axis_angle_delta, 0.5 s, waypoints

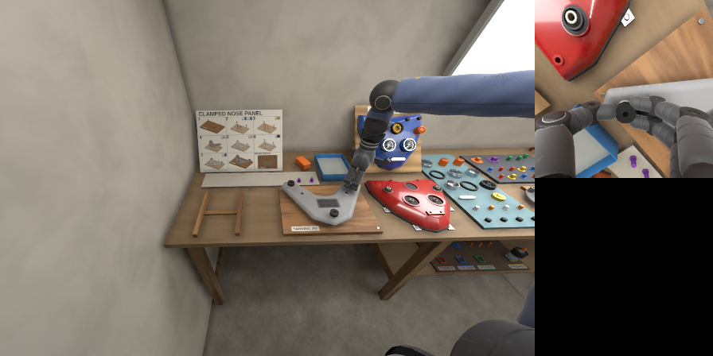R 673 -482 68, 0 1 -100, -66 75 1, 16, tips 0 -20 157, 15 18 159, -15 19 160. Base. Camera 139 -23 598, 76 -13 -64, -17 -99 -1

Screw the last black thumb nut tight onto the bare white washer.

position: -0.1 0.0 0.1; rotation: -0.01 0.00 -1.00 54.4; gripper: 0.1; thumb: 0.0 2.1 -1.2; index: 0.0 -1.7 -1.0; middle: 0.0 -1.9 -1.0
base: 0.0 0.0 0.0
